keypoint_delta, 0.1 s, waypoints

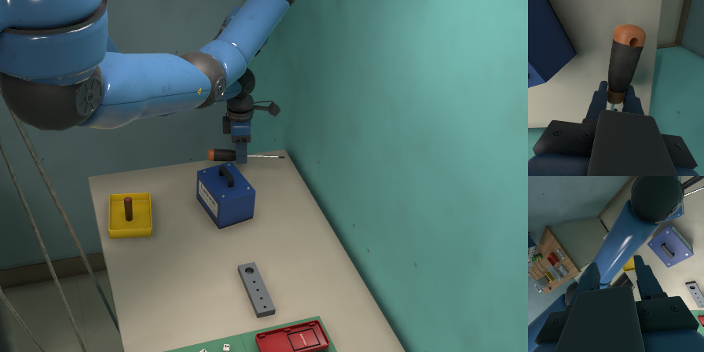R -33 698 1262, -48 86 18, 85 51 -12, 55. L 28 1019 1340, 8 100 -1, -4 1 100, 27. Base. Camera 1076, 5 63 78, 100 -9 0

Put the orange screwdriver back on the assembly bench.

R500500500499501500499501500 L518535503478501476487502530 B500500500
